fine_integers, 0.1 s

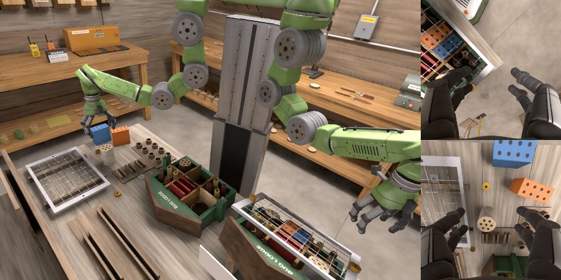R 280 -542 960, 1 1 -100, -98 20 0, 92, tips 19 -54 147, 18 54 147, -18 54 147, -18 -54 147. L 290 540 1062, 0 0 -100, -54 84 0, 70, tips 19 43 147, 18 -43 147, -18 -43 147, -18 43 147. Base. Camera 864 310 1581, -74 -36 -57, -48 87 7
28040,-54247,95981,-19770,24246,72,9230,1886,-5398,14692,1842,5432,14689,-1842,5413,14692,-1842,-5395,14679,28968,54023,106176,8747,-30158,7,6956,1853,4291,14658,1842,-4265,14708,-1842,-4286,14705,-1842,4265,14669,0,0,0

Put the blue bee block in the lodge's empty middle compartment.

24587,-59697,96037,-19193,24845,-45,9226,1881,-5389,14686,1842,5379,14632,-1842,5415,14682,-1842,-5415,14657,28974,54030,106176,8747,-30157,-12,6957,1852,4312,14659,1842,-4300,14709,-1842,-4320,14706,-1842,4296,14670,0,3,-2
